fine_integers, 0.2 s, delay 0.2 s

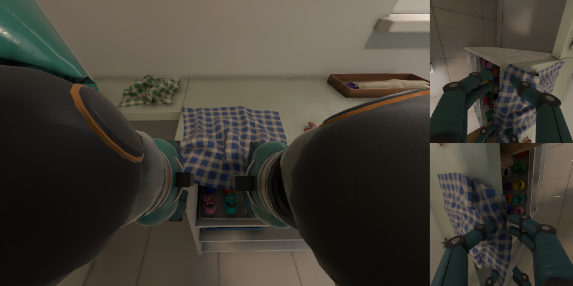R 352 -66 801, 58 0 -81, -81 0 -58, 22, tips 0 -21 145, 12 19 146, -12 18 146. L 349 67 801, 54 1 -84, 84 -1 54, 32, tips 0 26 146, 12 -24 147, -12 -24 147. Base. Head 0 44. Camera 190 0 1045, 72 0 -69, 0 -100 0
35161,-6619,80129,-18616,18724,-6012,2229,0,-2081,14532,1152,1870,14624,-1151,1847,14605,34863,6686,80098,19041,18970,5696,3243,0,2581,14591,1151,-2370,14662,-1151,-2375,14657,0,0,0,6,7673

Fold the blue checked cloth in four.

35442,-6742,80138,-18657,18761,-5988,1329,0,-1481,14332,1151,1570,14524,-1152,1547,14505,35142,6678,80084,18925,18883,5754,1907,0,1504,14241,1152,-1584,14416,-1151,-1589,14412,-8,2,-3,10,7674
